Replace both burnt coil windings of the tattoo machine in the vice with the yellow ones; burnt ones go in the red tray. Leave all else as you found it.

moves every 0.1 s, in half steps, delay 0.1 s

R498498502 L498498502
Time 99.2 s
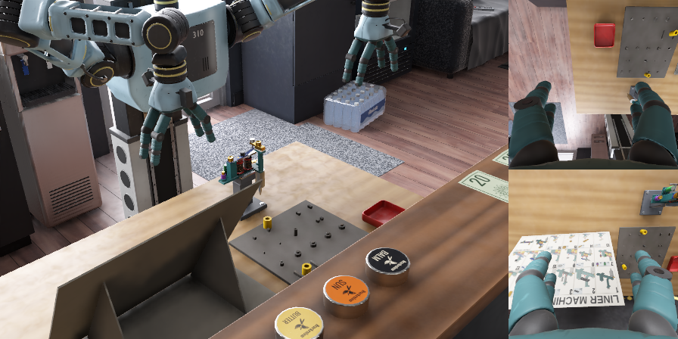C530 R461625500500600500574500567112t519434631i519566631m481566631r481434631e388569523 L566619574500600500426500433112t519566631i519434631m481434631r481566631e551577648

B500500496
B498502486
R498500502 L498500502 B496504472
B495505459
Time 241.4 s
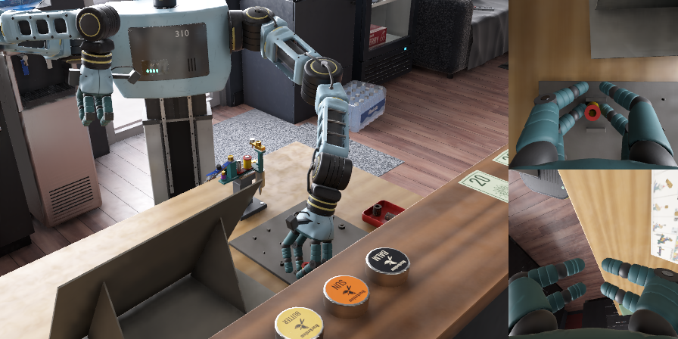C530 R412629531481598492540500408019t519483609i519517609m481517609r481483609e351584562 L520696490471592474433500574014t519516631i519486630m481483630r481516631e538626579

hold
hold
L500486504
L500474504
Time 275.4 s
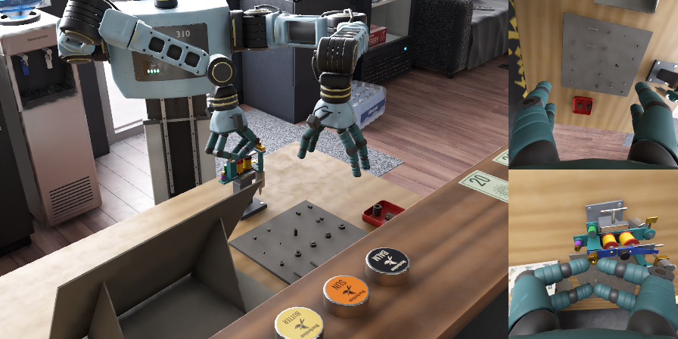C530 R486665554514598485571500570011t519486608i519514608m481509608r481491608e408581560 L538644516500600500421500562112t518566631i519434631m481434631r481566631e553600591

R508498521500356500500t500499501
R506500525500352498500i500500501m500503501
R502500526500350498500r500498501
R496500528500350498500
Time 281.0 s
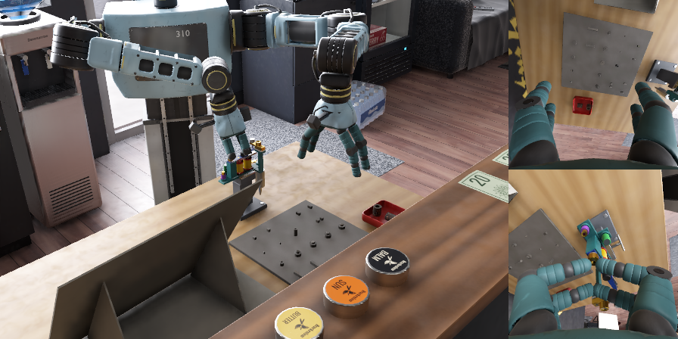C530 R488666558520598500499501600004t519490608i519510608m481506607r481494607e403590554 L538644516500600500421500562112t518566631i519434631m481434631r481566631e553600591

R488504479502654498500
R483504482500654500500
R479502484500646500500t500503498i500495497m500497498
R483498490498606500500t500501499i500498499m500499499r500501499
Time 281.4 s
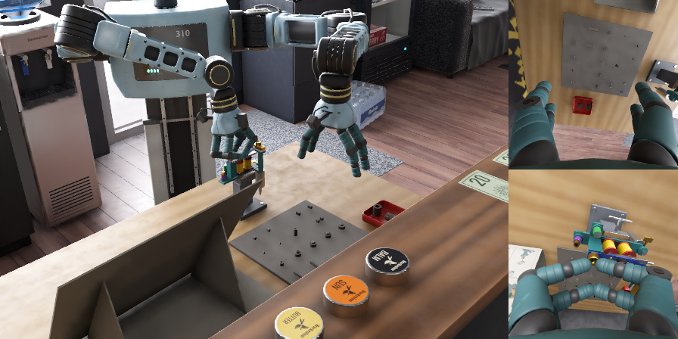C530 R487666554515598487566500575004t519490608i519510608m481506607r481494607e406585557 L538644516500600500421500562112t518566631i519434631m481434631r481566631e553600591

R488494497498554498500t500499500i500501500m500501500r500499500
R499494506500480498500t500496500i500503500m500503500r500497500
R507494513500418500500t500495500i500504500m500504500r500496500
R511496517500378500500t500497500i500503500m500506500r500494500
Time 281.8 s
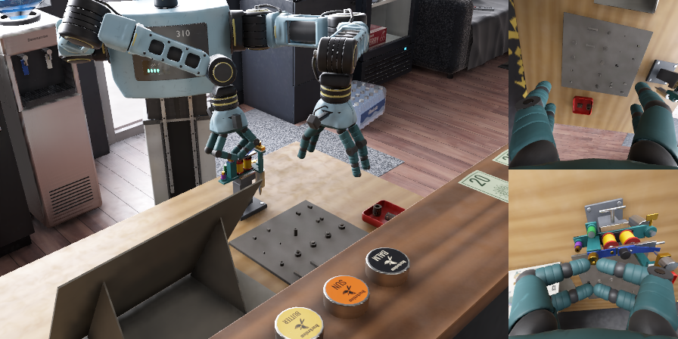C530 R486665554513598484577500564009t519487608i519513608m481508607r481492607e407582559 L538644516500600500421500562112t518566631i519434631m481434631r481566631e553600591

R510498521500360500500t500499501i500502501m500505501r500495501
R508498523500352498500t500500501m500504501r500496501
R504500526500350498500
R498500526500350498500t500499500m500502501r500498501
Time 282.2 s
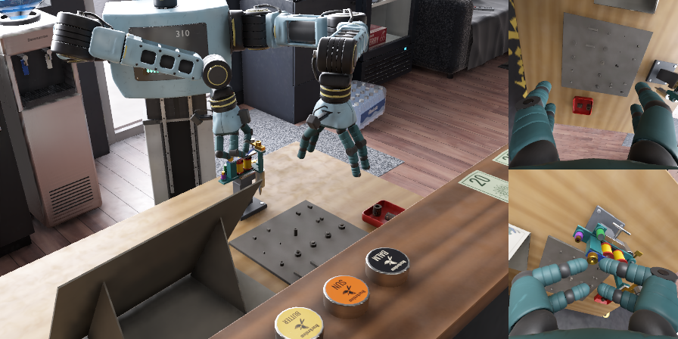C530 R488665557520598499508500600012t519486609i519514609m481513608r481487608e403590554 L538644516500600500421500562112t518566631i519434631m481434631r481566631e553600591

R492500525500350498500m500501501
R488500523500350498500
R484500523500350500500
R478500518500350500500
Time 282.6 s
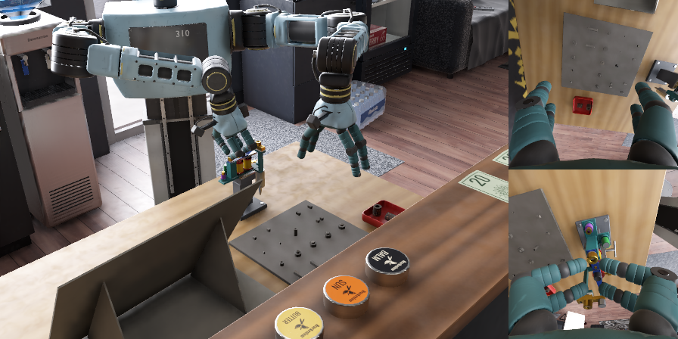C530 R486665561515598514432500573013t519485609i519514609m481514609r481486609e402598552 L538644516500600500421500562112t518566631i519434631m481434631r481566631e553600591

R477500516500350500500
R473498510500350498500
R473498506500350498500
R474498500500350500500
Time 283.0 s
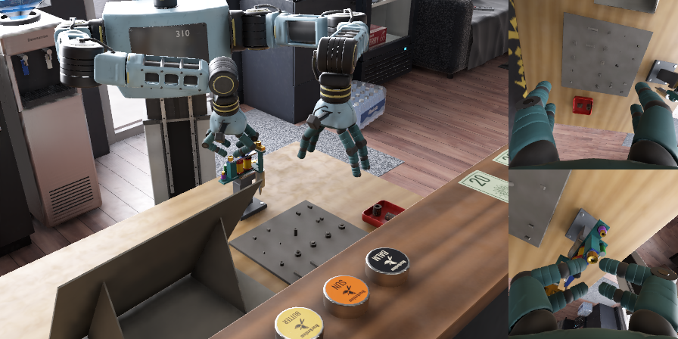C530 R482665563500598521400500499013t519485609i519514609m481514609r481485609e406602553 L538644516500600500421500562112t518566631i519434631m481434631r481566631e553600591

R474500494500350500500
R477500488500350500500
R479500486500350500500
R483498482500350500500
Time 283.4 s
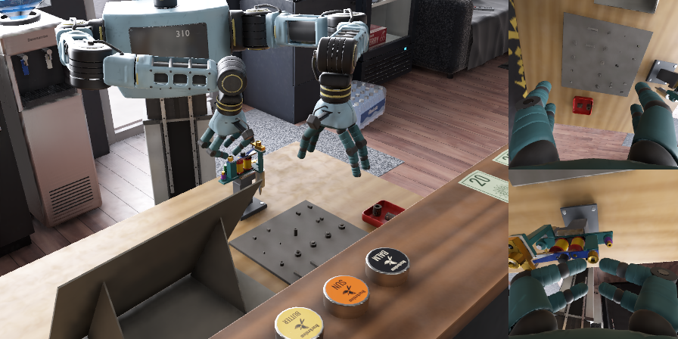C530 R478665561485598514434500425013t519485609i519514609m481514609r481485609e410603554 L538644516500600500421500562112t518566631i519434631m481434631r481566631e553600591

R488498479500350500500
R492498477500350500500
R498500478498350500500
R502500478498350500500
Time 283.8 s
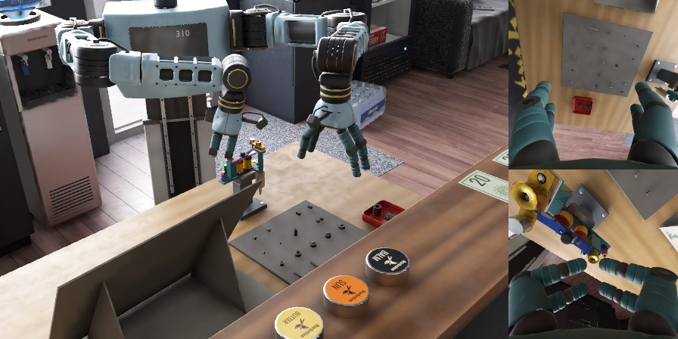C530 R477665557480598498511501401013t519485609i519514609m481514609r481485609e412602555 L538644516500600500421500562112t518566631i519434631m481434631r481566631e553600591

R508498479498350500500
R512498481500350502500
R515500485500350502500t500505500i500495500m500495500r500505500
R519504490500350500500
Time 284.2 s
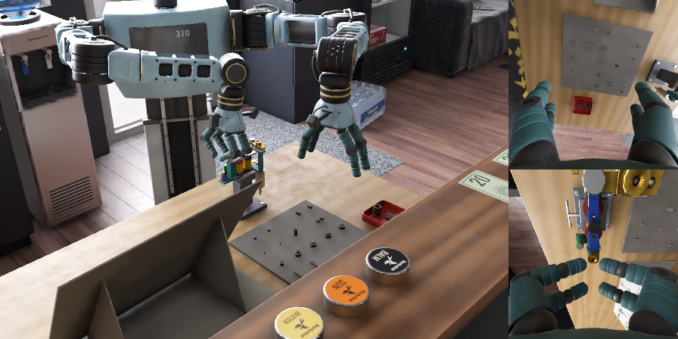C530 R479665554486598485575500434013t519485609i519514609m481514609r481486609e411601555 L538644516500600500421500562112t518566631i519434631m481434631r481566631e553600591

R521508494500358500500t500505500m500495500r500505500
R514506497498396500500t500505500i500495500m500495500r500505500
R508506503498440500500t500505500i500495500m500495500r500505500
R502506502m500495500r500505500
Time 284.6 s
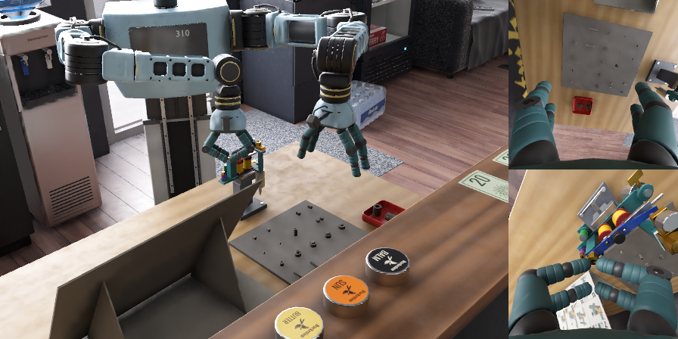C530 R482665552500598479600500502004t519491609i519511609m481508609r481492609e407601553 L538644516500600500421500562112t518566631i519434631m481434631r481566631e553600591

Rt500505500i500499500
Rt500502498i500497498m500498498r500502498
Rt500504497i500494496m500496496r500504496
R496508504500526500500t500505495i500490493m500493493r500507493
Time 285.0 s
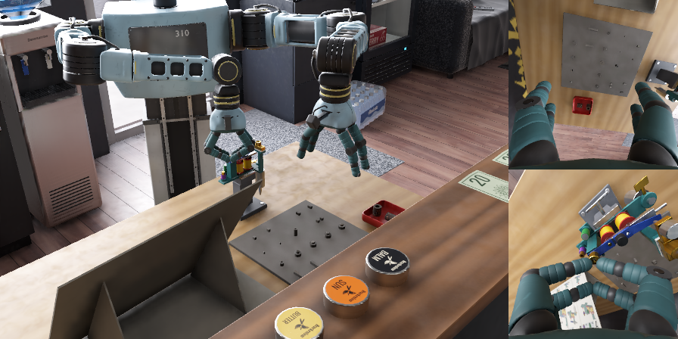C530 R482665552501598479600500506004t519491609i519511609m481506610r481493610e407601553 L538644516500600500421500562112t518566631i519434631m481434631r481566631e553600591

R488508505500572500500t500506495i500490493m500492493r500508493
R479508508500612500500
R477506512500638500500i500490494
R477506516498648502500
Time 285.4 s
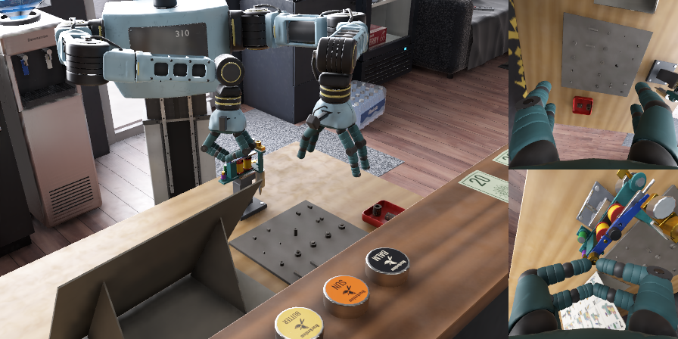C530 R480666553492598482591500459004t519491608i519511608m481505608r481494608e409601554 L538644516500600500421500562112t518566631i519434631m481434631r481566631e553600591

R480506520498652502500
R484506523498654502500e517508508
R488506525500654502500e516510505
R492506527500654502500e508508503
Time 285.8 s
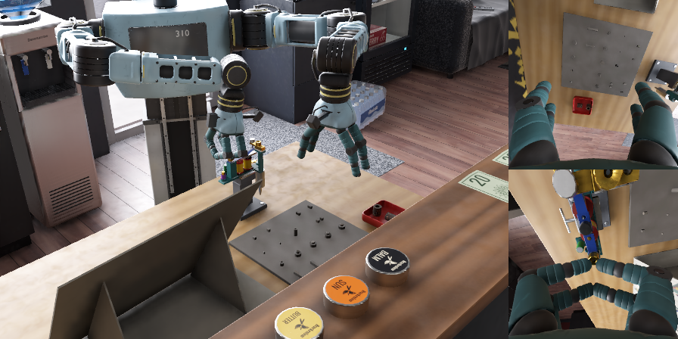C530 R478666556482598492541500409004t519491608i519511608m481505608r481494608e412602555 L538644516500600500421500562112t518566631i519434631m481434631r481566631e553600591

R498506528500654502500
R502506526500654502500
R508506525500652502500
R512506521502652502500
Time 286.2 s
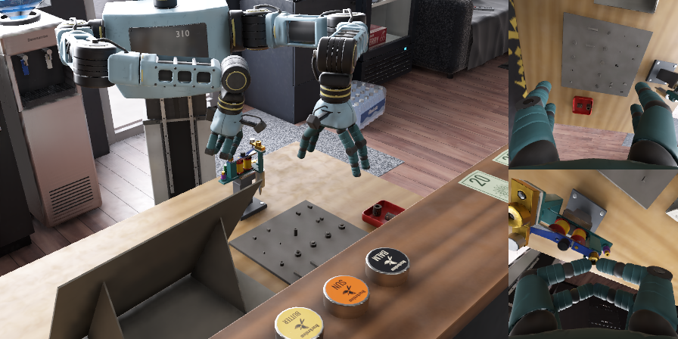C530 R478666561483598510450500413004t519491608i519511608m481505608r481494608e411603555 L538644516500600500421500562112t518566631i519434631m481434631r481566631e553600591

R514506519502652502500
R519504514504654502500
R519504510504654500500
R520504504502654500500
